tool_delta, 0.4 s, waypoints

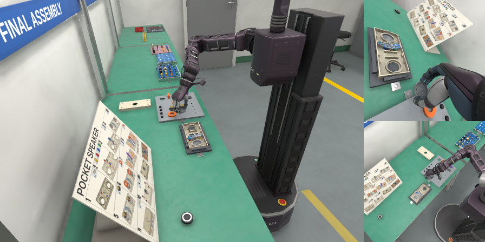R -29 564 936, 0 100 0, -68 0 -73, 34, tips 13 14 105, 20 61 105, 5 62 105, -8 35 49, -18 35 45. Base. Camera 624, -3 56 83, 100 5 0

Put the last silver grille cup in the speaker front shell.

R581529512499500494485t500508499i500496499m500496499r500500500l500500500
